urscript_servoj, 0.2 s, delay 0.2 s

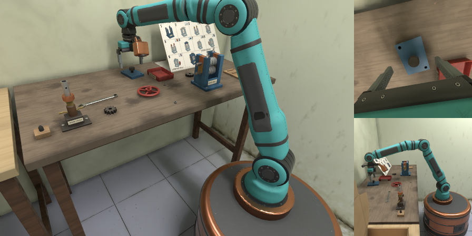R joints -43 23 80 0 77 -165, 667 557 864, -1 0 -100, 46 -89 0, 110. Base. Camera -460 533 1257, 81 -18 -55, -18 -98 4
servoj([-0.7424, 0.4043, 1.3879, 0.0040, 1.3475, -2.8800])
rq_move(0)
set_base([0.000, 0.000, 0.0000])

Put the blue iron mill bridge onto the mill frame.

servoj([-0.7424, 0.4125, 1.4267, -0.0033, 1.2963, -2.8868])
set_base([0.000, 0.000, -0.0002])
